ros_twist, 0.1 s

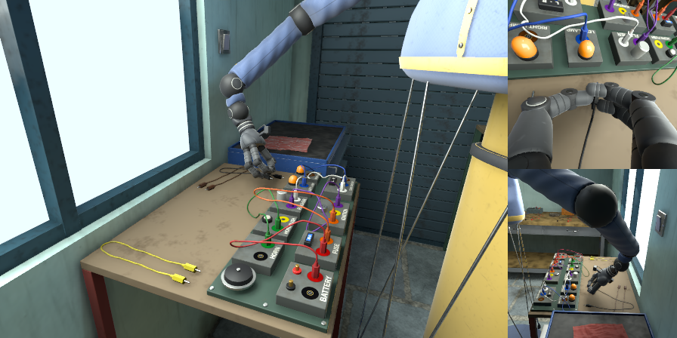R 446 -397 52, -36 55 -75, 65 73 22, 0, tips 0 -10 158, 15 0 157, -15 18 161. Base. Camera 600 580 453, -10 -93 -36, -99 10 1

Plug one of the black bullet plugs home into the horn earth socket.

twist: {linear: {x: 0.161, y: 0.144, z: 0.147}, angular: {x: 0.08, y: -0.42, z: 0.03}}
gripper: {position: 0.000}
thumb: {thumb_x: 0.000, thumb_y: -0.015, thumb_z: 0.010}
index: {index_x: 0.000, index_y: 0.010, index_z: 0.005}
middle: {middle_x: 0.000, middle_y: 0.015, middle_z: 0.005}
cmd_vel: {linear: {x: 0.000, y: 0.000}, angular: {z: 0.00}}
